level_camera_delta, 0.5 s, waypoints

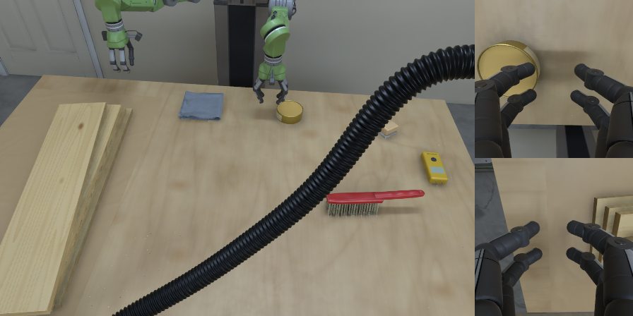R -425 770 1228, 0 100 0, -10 0 -100, 31, tips 19 -23 147, 18 23 147, -18 23 146, -18 -23 147. L 119 829 1108, 0 100 0, -99 0 11, 45, tips 19 31 147, 18 -30 147, -18 -30 147, -18 30 147. Camera 1784, 0 72 69, 100 0 0

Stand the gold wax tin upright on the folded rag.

R500500500500500500499t500500501i500500499m500500500r500500500 L528506503500500500566t500534500i500463500m500463500r500536500
